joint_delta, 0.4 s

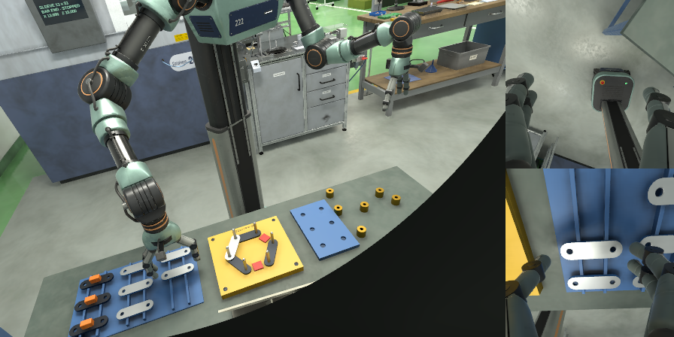R joints -19 55 73 61 -62 104, 295 -599 52, 0 0 -100, -50 -87 0, 95, tips 0 -57 146, 12 55 147, -12 55 147. L joints 18 4 97 5 -115 91, 497 260 210, 0 0 -100, 0 -100 0, 126, tips 0 75 145, 12 -74 147, -12 -74 147. Torso joints 945. Base. Camera 843 -761 680, -61 54 -58, 73 67 -14

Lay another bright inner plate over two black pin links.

R540456446465502461501t500500500i500500500m500500500 B500500500
